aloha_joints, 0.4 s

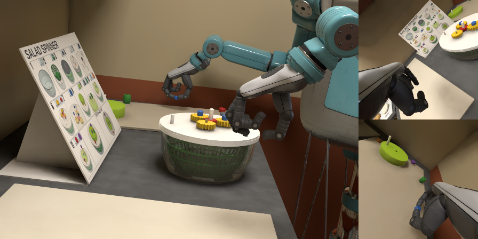R joints -39 20 67 106 38 -63 14, 98 -672 47, 0 -1 -100, 50 -87 0, 3, tips 18 33 106, 19 57 108, 6 44 66. L joints 61 13 -44 74 56 -76 -16, 571 47 175, 0 0 -100, -57 82 0, 10, tips 18 -29 107, 18 -65 108, 7 -44 74. Torso joints 427. Base. Camera 1218 541 402, -67 -70 -25, -74 66 11
[1.063, 0.231, -0.759, 1.286, 0.986, -1.321, -0.283, 0.10, 0.018, -0.029, 0.107, 0.018, -0.065, 0.108, 0.007, -0.044, 0.074, -0.683, 0.347, 1.163, 1.857, 0.661, -1.105, 0.236, 0.03, 0.018, 0.033, 0.106, 0.019, 0.057, 0.108, 0.006, 0.044, 0.066, 0.427, 0.000, 0.000, 0.000]

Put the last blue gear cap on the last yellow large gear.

[1.063, 0.231, -0.759, 1.285, 0.986, -1.321, -0.283, 0.10, 0.018, -0.030, 0.107, 0.018, -0.065, 0.108, 0.007, -0.044, 0.074, -0.583, 0.454, 1.037, 2.006, 0.573, -1.285, 0.377, 0.00, 0.018, 0.037, 0.104, 0.020, 0.051, 0.105, 0.006, 0.045, 0.064, 0.427, 0.000, 0.000, 0.001]
